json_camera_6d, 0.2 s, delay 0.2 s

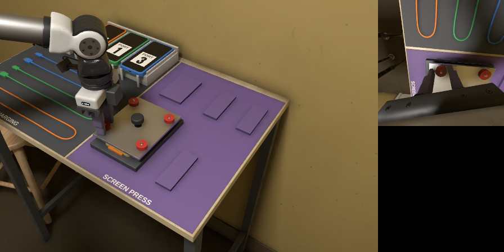R -193 -5 821, -3 72 69, 25 -67 70, 33. Base. Camera 1471, 3 -72 -69
{"arm": {"position": [-0.193, -0.005, 0.821], "rotation": [-0.967, -0.197, 0.163, 0.254, -0.667, 0.701], "gripper": 0.033}, "base": [0.000, 0.000, 0.000]}

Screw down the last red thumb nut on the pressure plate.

{"arm": {"position": [-0.193, -0.005, 0.821], "rotation": [-1.000, -0.025, -0.019, 0.004, -0.697, 0.717], "gripper": 0.017}, "base": [0.000, 0.000, 0.000]}
